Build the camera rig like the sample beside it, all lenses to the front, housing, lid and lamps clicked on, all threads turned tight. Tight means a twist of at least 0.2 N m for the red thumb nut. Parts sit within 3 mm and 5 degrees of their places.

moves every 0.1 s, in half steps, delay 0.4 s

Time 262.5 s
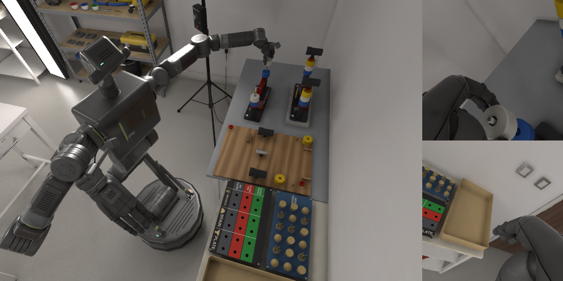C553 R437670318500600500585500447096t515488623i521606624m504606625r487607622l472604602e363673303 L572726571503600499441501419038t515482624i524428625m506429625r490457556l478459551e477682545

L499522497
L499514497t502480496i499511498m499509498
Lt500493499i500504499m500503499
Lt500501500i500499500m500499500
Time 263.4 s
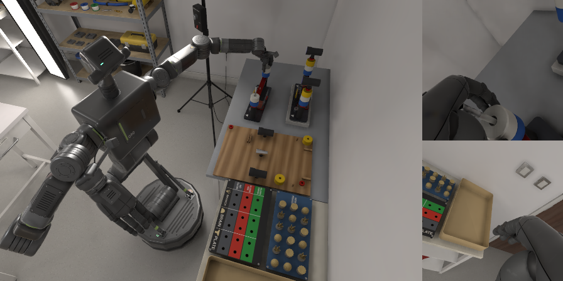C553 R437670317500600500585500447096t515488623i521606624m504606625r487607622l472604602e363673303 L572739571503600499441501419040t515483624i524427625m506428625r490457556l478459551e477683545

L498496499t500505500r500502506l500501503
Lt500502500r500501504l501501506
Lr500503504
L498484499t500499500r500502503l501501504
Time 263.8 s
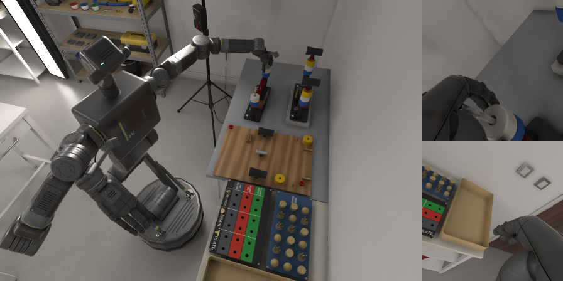C553 R437670318500600500585500447096t515488623i521606624m504606625r487607622l472604602e363673303 L572739571503600499441501419046t515486624i524424625m506425625r490457556l478459551e477683545

L499462497r500501503
L499432497t500502500i500496500m500497500
L499408497t500503500
L497400487r500499501
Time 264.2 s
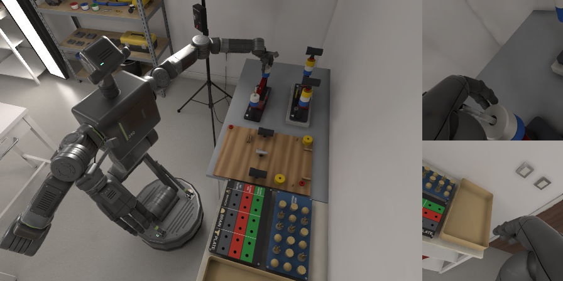C553 R437670318500600500585500447096t515488623i521606624m504606625r487607622l472604602e363673303 L572739571503600499441501419058t515491624i524417625m506417625r490460561l479461558e477683545

L497410470498502499500r500499501
L498436445497504496500r500499501
L497466420497506496500
L493494401496508496500r500500501
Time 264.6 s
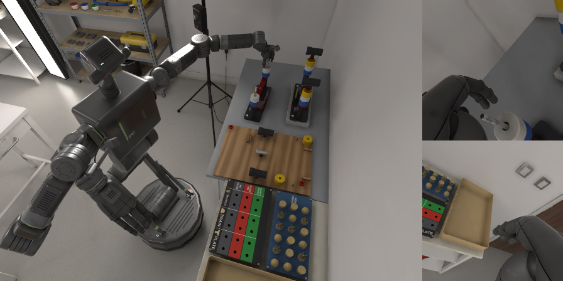C553 R437670318500600500585500447096t515488623i521606624m504606625r487607622l472604602e363673303 L572726571503600499441501419062t515491624i524414625m506414625r490461564l479461559e477682545

L492514394494508495500
L494524390494508495500
L495528388494508495500
L494528390494508495500
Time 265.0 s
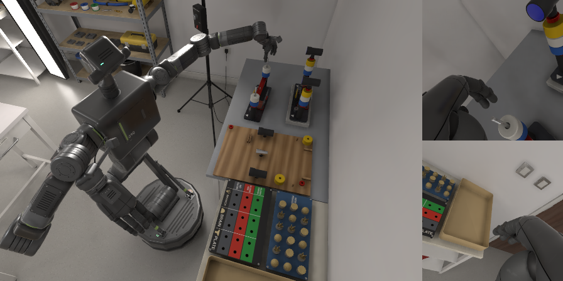C553 R437670318500600500585500447096t515488623i521606624m504606625r487607622l472604602e363673303 L572713560505600498439501421064t515493624i524413625m506414625r490460565l479461559e476681545

L494528390494508495500
L495528388494508495500
L495528388494508495500
L494526390494508495500
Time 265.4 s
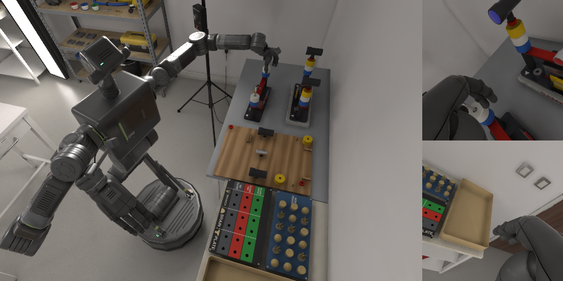C553 R437670318500600500585500447096t515488623i521606624m504606625r487607622l472604602e363673303 L571717538509599494435501424064t515493624i524413625m506414625r490460566l479461559e475680546

L493526392494508495500e528528476
L494528390494510495500
L495526388494510495500
L494528390494508495500
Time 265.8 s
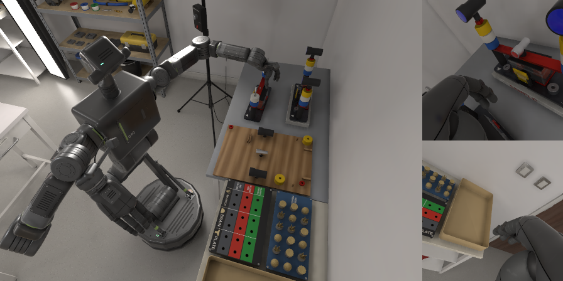C553 R437670318500600500585500447096t515488623i521606624m504606625r487607622l472604602e363673303 L570724515512599489431501428064t515493624i524413625m506414625r490460566l479461559e479684543

L494528390494508495500
L494528390494508495500
L494528390494508495500
L495528393494508495500
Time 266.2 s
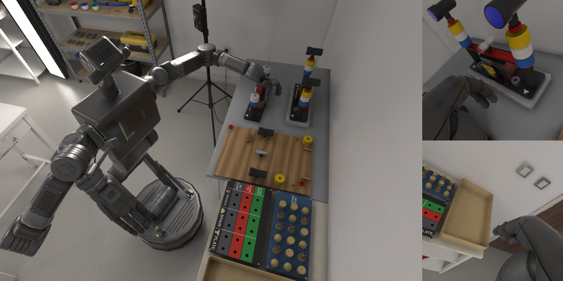C553 R437670317500600500585500447096t515488623i521606624m504606625r487607622l472604602e363673303 L569730492515598484426501433064t515493624i524413625m506414625r490460566l479461559e485691537

L493528392494508495500
L494526394494508495500e525534436
L493528392493508496500e524530434
L495528393493508496500
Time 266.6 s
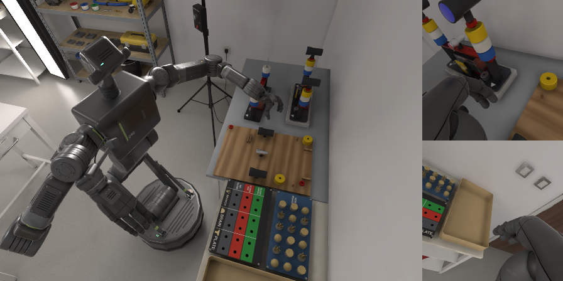C553 R437670317500600500585500447096t515488623i521606624m504606625r487607622l472604602e363673303 L568736469518596479423501437064t515493624i524413625m506414625r490460566l479461559e493701526

L493528392494508495500
L493526392492508494500
L492528394491508496500
L494534399493508496500e506522425
